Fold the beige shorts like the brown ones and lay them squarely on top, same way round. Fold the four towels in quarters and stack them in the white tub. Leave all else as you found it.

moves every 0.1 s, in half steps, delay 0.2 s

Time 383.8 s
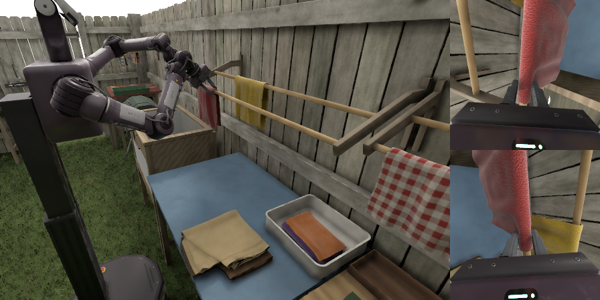C526 R487569555559574532565433535025e435585472 L464569597558575532435566464026e353517596

hold
R500498496500500500497 L499496497502500501497
hold
R499498497501500498497 L499496497501500498497
hold
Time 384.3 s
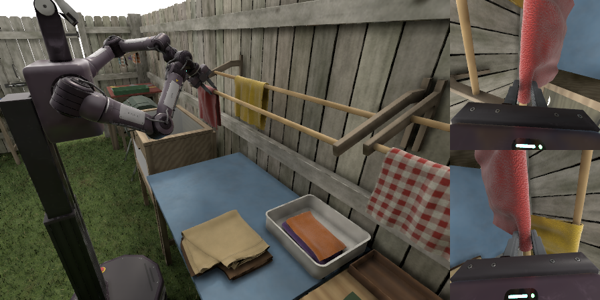C526 R487569555558575532566434536024e435585472 L464569597558575532434566464024e353517596

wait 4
R499498495
hold
R498496496
L498494496
R496494495 L496492495
R494492494 L496490495
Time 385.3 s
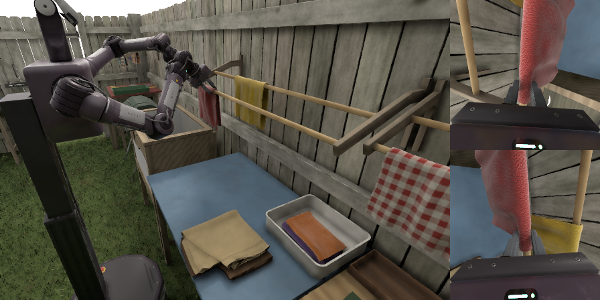C526 R487569555559574532565433535024e435585472 L464569597558575532435567464024e353517596

L494490494
R492490493 L492488493
R491488492 L492488493
R492488490 L493488491
R493490491500500500497 L493488491
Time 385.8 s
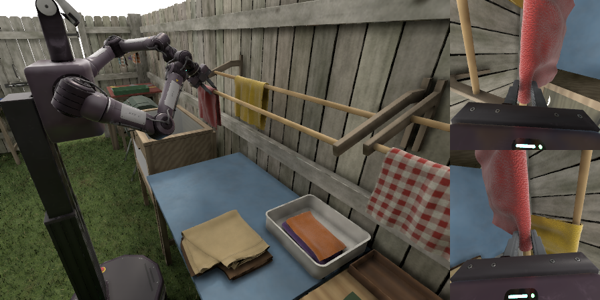C526 R486569555559574532565433535023e435584472 L464569596558575532434566464024e352517596

R495494492500500500497 L495488492501500498497
R499496495500500500497 L498494496500500500497
L499500497500500500497
R499498497500500500497 L499500497
R498496496500500500497 L498498496502500501497
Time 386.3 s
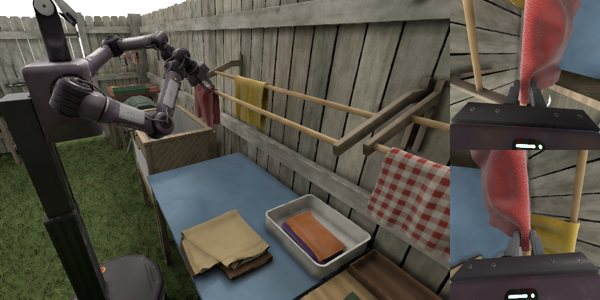C526 R485567554559574532565433536019e435584472 L462566596559574532435567464019e352516596

R498496496 L499496495
R496496495500500500497 L499496495500500500497
L496496495
R497496493500500500497 L496496495500500500497
R495494492 L494496494
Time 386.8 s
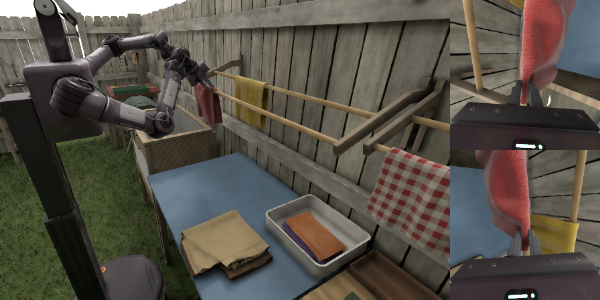C526 R484566554559574532565433536014e436584472 L462566595559574532435567464014e351516596

R494494494502500501497 L495494492500500500497
R494492494 L493492491
R492492493500500500497 L492492493500500500497
R492492493 L492492493
R494492494 L494494494
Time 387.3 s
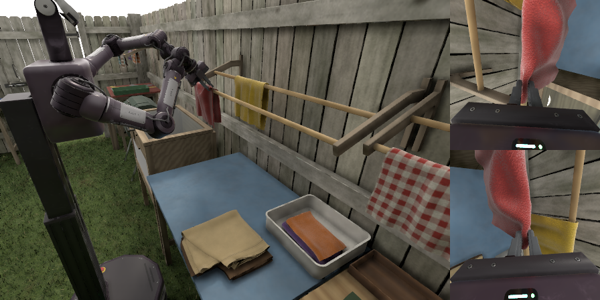C526 R483565554558575532566433535012e436583471 L461564595559574532435567464012e351516596

R495492492 L494494494
hold
hold
hold
hold
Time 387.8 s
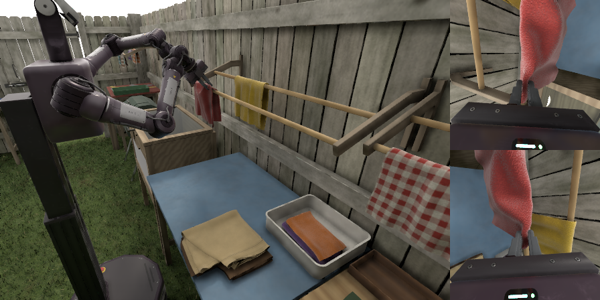C526 R483564553558575532566433536012e436583471 L460564594559574532435567464012e350515596

hold
R498498496
hold
hold
hold
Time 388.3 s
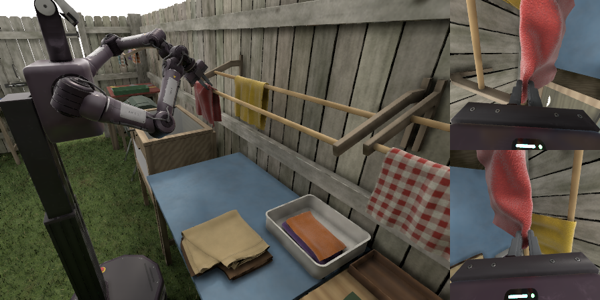C526 R483564553558575532566433536012e436583471 L460564594559575532435567464012e350515596

hold
hold
hold
hold
hold
